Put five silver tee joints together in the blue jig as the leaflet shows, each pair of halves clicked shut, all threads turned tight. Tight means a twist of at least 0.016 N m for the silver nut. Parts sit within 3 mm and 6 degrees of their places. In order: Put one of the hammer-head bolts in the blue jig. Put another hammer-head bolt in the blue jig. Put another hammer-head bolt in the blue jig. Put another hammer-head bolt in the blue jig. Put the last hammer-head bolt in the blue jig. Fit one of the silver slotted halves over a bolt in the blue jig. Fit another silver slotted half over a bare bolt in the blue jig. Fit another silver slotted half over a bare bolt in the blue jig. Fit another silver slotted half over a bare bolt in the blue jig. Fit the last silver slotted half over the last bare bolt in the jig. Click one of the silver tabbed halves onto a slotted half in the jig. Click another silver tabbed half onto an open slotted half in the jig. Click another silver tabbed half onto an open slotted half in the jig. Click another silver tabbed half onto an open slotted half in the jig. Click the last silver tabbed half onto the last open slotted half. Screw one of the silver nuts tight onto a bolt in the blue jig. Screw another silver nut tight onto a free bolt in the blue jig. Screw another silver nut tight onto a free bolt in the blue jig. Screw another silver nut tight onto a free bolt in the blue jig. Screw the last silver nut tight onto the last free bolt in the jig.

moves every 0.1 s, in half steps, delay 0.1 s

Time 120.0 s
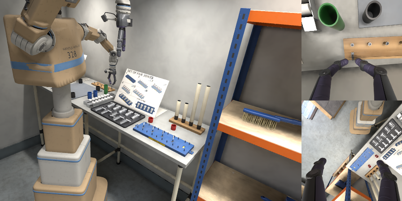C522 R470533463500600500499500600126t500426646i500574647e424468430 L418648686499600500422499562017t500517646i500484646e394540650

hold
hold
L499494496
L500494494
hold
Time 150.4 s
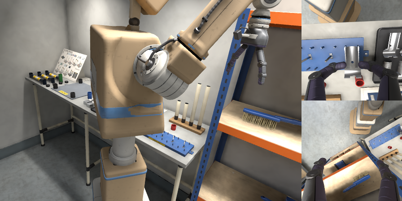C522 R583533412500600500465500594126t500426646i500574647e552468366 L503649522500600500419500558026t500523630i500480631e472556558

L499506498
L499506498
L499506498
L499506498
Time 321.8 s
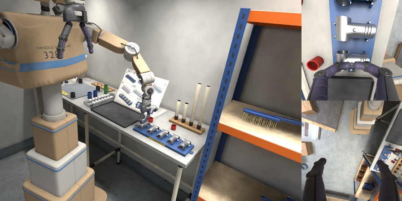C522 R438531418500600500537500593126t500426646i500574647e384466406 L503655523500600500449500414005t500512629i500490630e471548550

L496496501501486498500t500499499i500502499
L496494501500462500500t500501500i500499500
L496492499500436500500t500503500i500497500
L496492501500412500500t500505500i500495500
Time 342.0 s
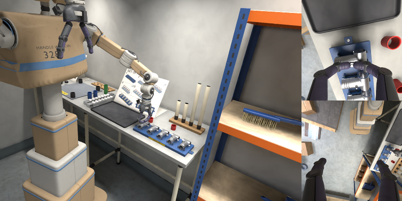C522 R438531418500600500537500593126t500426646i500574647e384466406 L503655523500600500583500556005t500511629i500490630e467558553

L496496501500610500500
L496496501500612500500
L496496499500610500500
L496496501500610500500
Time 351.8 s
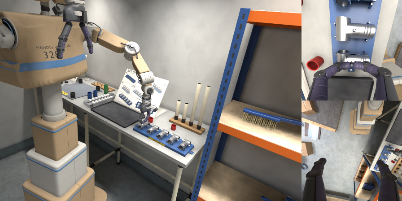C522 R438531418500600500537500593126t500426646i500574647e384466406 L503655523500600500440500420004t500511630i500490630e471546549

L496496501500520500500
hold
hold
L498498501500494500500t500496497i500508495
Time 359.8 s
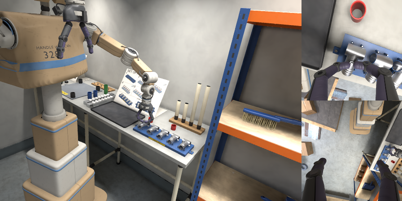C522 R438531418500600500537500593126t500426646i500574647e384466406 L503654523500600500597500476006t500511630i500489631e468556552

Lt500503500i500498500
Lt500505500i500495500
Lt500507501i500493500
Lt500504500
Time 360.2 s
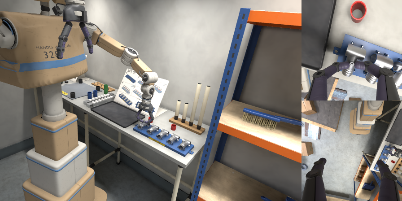C522 R438531418500600500537500593126t500426646i500574647e384466406 L503655523499600500597501476014t500516630i500485631e468556552

Li500497500
hold
L496494501
L496490501
L496480501
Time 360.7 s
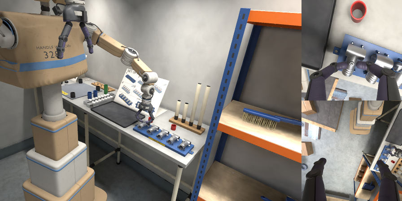C522 R438531418500600500537500593126t500426646i500574647e384466406 L503654523499600500597501476019t500518630i500482631e469555552

L496468501
L496456501
L496448501
L498452501501500498500
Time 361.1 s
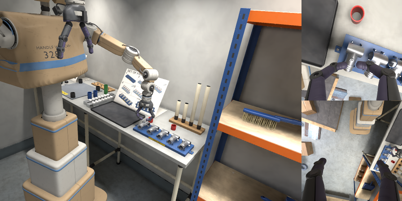C522 R438531418500600500537500593126t500426646i500574647e384466406 L503648523500600500597500476019t500518630i500482631e471551557

L496464501
L496476501
hold
hold
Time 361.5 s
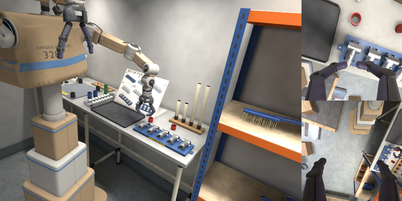C522 R438531418500600500537500593126t500426646i500574647e384466406 L503641523501600500597499476019t500518630i500482631e471549560

hold
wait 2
L494498498
hold
hold
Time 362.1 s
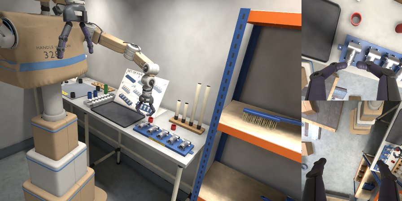C522 R438531418500600500537500593126t500426646i500574647e384466406 L503642523501600500597500476019t500518630i500482631e471549559

hold
B497501500
B490503500
B480505500
B469508500
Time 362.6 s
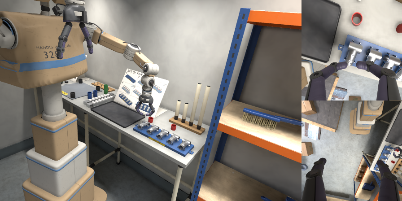C522 R436532419500600500537500593126t500426646i500574647e379466408 L501642524500600500597500476019t500518630i500482631e468549562

B460511499
B453513499
B446515500
B441516500
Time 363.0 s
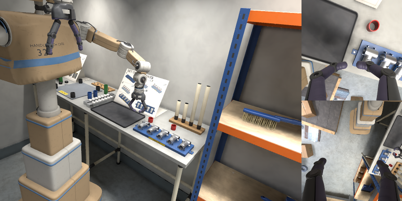C522 R420531431500600500537500593126t500426646i500574647e363466421 L485641536501600500597499476019t500518630i500482631e451549575

B437517499
B435518499
B434518499
B435518499
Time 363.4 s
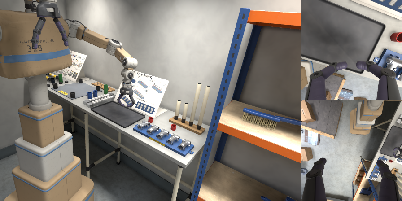C522 R398531448500600500538500593126t500426646i500574647e340466438 L463642552500600500597500476019t500518630i500482631e429549592

B439517500
B443515500
B452513499
B459511499
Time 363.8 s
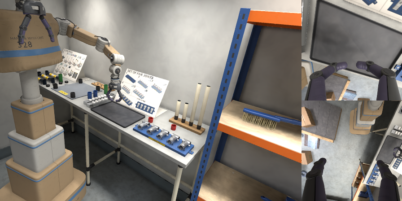C522 R376531465500600500538500593126t500426646i500574647e321466454 L442641569501600500597499475019t500518630i500482631e409549606

B468509500
B477506500
B488503500
hold
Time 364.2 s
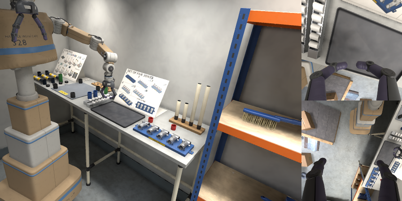C522 R366531472500600500538500593126t500426646i500574647e312466460 L432641576501600500597499475019t500518630i500482631e400549612

hold
hold
hold
hold
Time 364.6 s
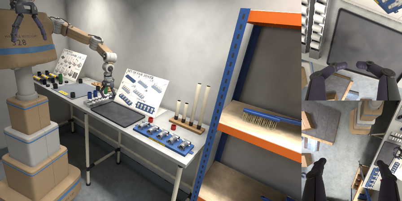C522 R367532472500600500538500593126t500426646i500574647e312466460 L432642576500600500597500475019t500518630i500482631e400549613

hold
hold
hold
L487496517500496500500
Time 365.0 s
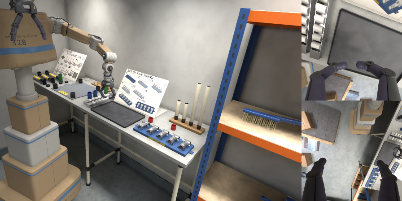C522 R366531472500600500538500593126t500426646i500574647e312466460 L432642576501600500597500475019t500518630i500482631e400549613

L473494538500490500500
L461498560500484500500
L453504572500482500500
L448506583499482502500
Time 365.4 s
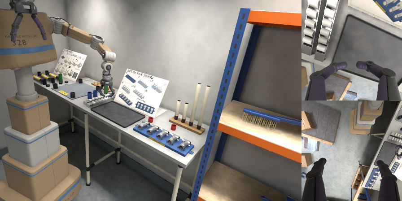C522 R366531472500600500538500593126t500426646i500574647e311466460 L426642586501600500599499484019t500518630i500482631e398550628

L447506585499482502500
L446504589499482502500
L446500591500484500500
L448498591500486500500
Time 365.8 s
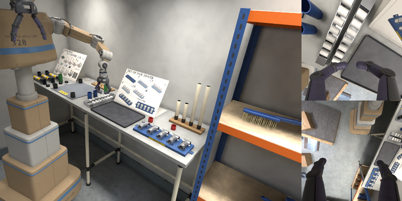C522 R366531472500600500538500593126t500426646i500574647e312466460 L415643605500600500600500497019t500518630i500482631e390549649

L448496589499488502500
L450494590499488502500
L452492592500488500500
L453490593500488500500
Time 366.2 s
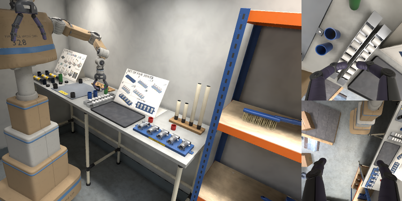C522 R366531472500600500538500593126t500426646i500574647e312466460 L405643624501600500600499507019t500518630i500482631e379544665

L455490593499486502500
L457492596499484502500
L461494595500482500500
L465494596500482500500
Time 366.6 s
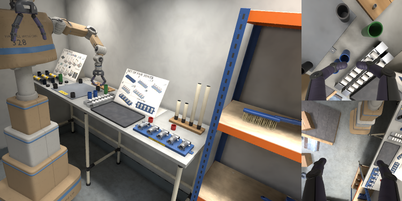C522 R366531472500600500538500593126t500426646i500574647e312466460 L396642645500600500598500518019t500518630i500482631e367535676

L466492599500482500500
L471492598500484500500
L471494598500488500500
L471496596501490498500
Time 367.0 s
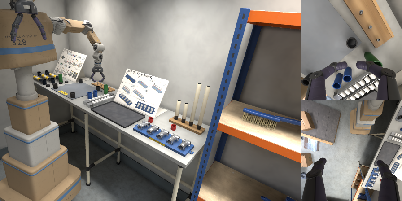C522 R366531472500600500538500593126t500426646i500574647e312466460 L389641667500600500595500530019t500518630i500482631e358526681

L470498600501492498500
L473504598500494500500
L474510594500494500500
R496498499 L476524587
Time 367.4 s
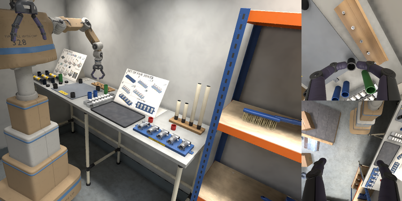C522 R366531472500600500538500593126t500426646i500574647e312466460 L384642688500600500594500535019t500518630i500482631e356524682

L477538575501498498500
L484544550
L490544528502498499500
L493534510
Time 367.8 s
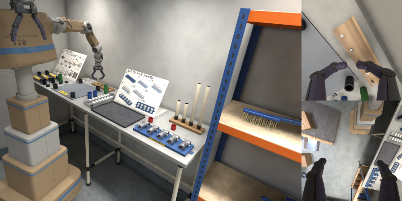C522 R366531473500600500538500593126t500426646i500574647e312466460 L381651703500600499593500536019t500518630i500482631e360533680

L495520503
L496508499
hold
hold
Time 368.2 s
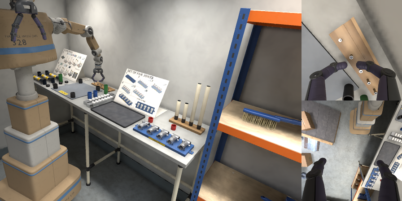C522 R366531472500600500538500593126t500426646i500574647e312466460 L380655704500600500593500537019t500518630i500482631e361536679

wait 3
L499496498
hold
hold
L498496499
hold
hold
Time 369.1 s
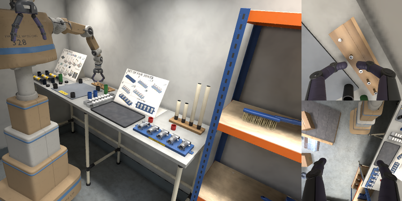C522 R366531472500600500538500593126t500426646i500574647e312466460 L380655704500600500593500537019t500518630i500482631e361536679

L495506505
L493518509500502500500
L492526506
L493526502
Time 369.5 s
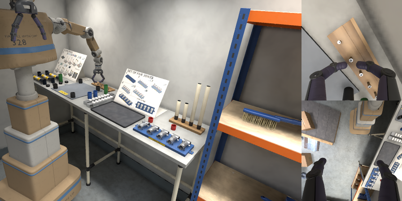C522 R366531472500600500538500593126t500426646i500574647e312466460 L380659705500600500593500536019t500518630i500482631e362541678

L496518501
L498510499
hold
L499498498
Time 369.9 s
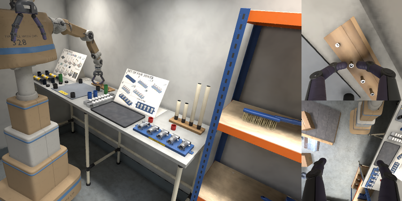C522 R366531472500600500538500593126t500426646i500574647e312466460 L380662705500600500593500536019t500518630i500482631e362544677

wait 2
Lt500494500i500506499
L496498499
hold
Lt500497500i500505500
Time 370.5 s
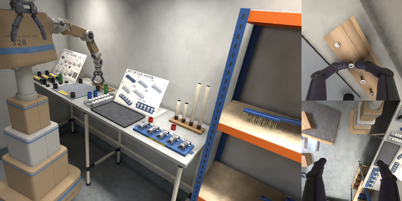C522 R366531472500600500538500593126t500426646i500574647e312466460 L380663705500600500593500536010t500513630i500487630e362544677

L497496497t500497500i500505500
Lt500501499i500502499
Lt500499498i500504497
Lt500497497i500507495
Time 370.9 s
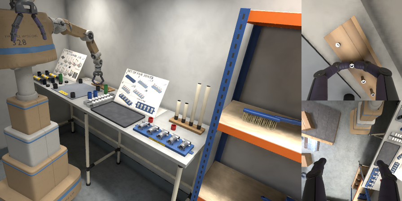C522 R366531472500600500538500593126t500426646i500574647e312466460 L379663705500600500593500536007t500513630i500489630e362544677

L498496499i500506496
Lt500495498i500507497
hold
L498492499
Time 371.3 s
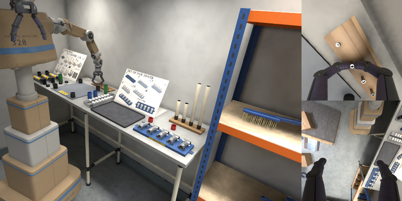C522 R366531472500600500538500593126t500426646i500574647e312466460 L379663705500600500593500536005t500512629i500490629e362544677

hold
hold
hold
L497482497
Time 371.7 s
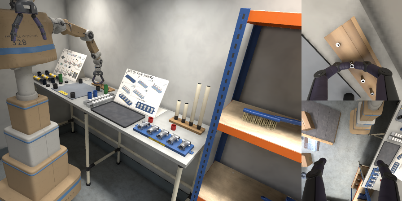C522 R366531472500600500538500593126t500426646i500574647e312466460 L379662705500600500593500536005t500512629i500490630e362544677

L497468495
L498450491500496500500
L503438480500488500500
L511438453499470502500
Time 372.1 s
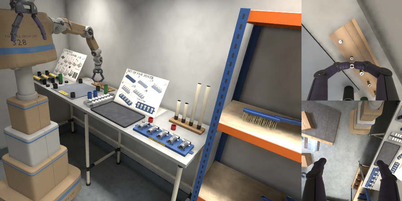C522 R366531472500600500538500593126t500426646i500574647e312466460 L380653703500600501592499540005t500512629i500490630e360533680

L519448424498452501500
L524468405498440499500
L528484398500436500500
L528492398499436502500
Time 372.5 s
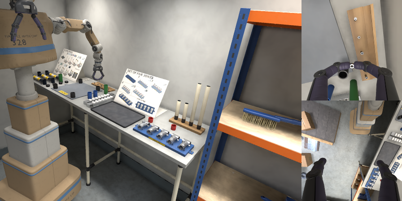C522 R366531472500600500538500593126t500426646i500574647e312466460 L385646684501600501568499574005t500512629i500490630e357526681

L531490396499438502500
L533486395499440502500
L534482399500442500500
L536480400500444500500
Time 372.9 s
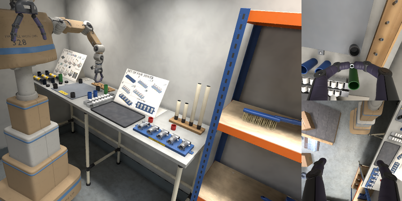C522 R366531472500600500538500593126t500426646i500574647e312466460 L393643662500600500528500596005t500512629i500490630e362531679

L538480401500448500500
L539484399500448500500
L540490401500450500500
L540494401500452500500
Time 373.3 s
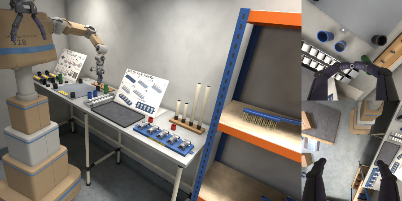C522 R366531472500600500538500593126t500426646i500574647e312466460 L402641641500600500490500600005t500512629i500490630e372539672

L540496399500452500500e563540439
L540496399500452500500e563536430
L541498397500452500500e561534423
L538500401500454500500
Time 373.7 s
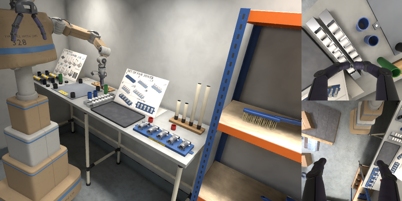C522 R366531472500600500538500593126t500426646i500574647e312466460 L411641619500600500456500590005t500512629i500490630e385547658

L538498401500454500500e553520413
L536496400500452500500e553506405
L537496402502452499500e548498401
L537494404502452499500e540494399
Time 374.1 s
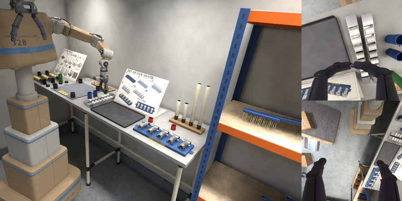C522 R366531472500600500538500593126t500426646i500574647e312466460 L420641598499600500427499569005t500512629i500490630e396549638

L533492412501454498500e528498406
L527492425501462498500e517500417
L518494443501470498500
L511494461501480498500
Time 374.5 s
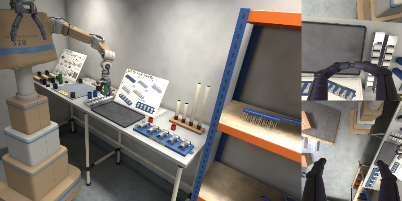C522 R366531472500600500538500593126t500426646i500574647e312466460 L427640581499600500411499545005t500512629i500490630e400549621

L506494477499488498500
L501496488
hold
hold
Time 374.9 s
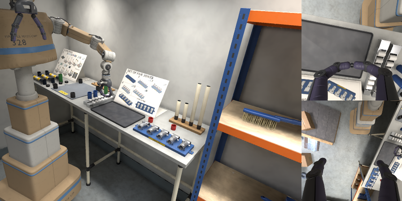C522 R366531472500600500538500593126t500426646i500574647e311466460 L428640578500600500408500540005t500512629i500490630e400549618

L498496501500500500500
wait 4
L496498501
hold
hold
hold
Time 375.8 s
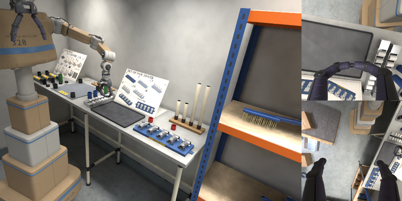C522 R366531472500600500538500593126t500426646i500574647e312466460 L428640578500600500408500540005t500512629i500490630e400549618

hold
B503499500
B507498500
B511497500
B515497500
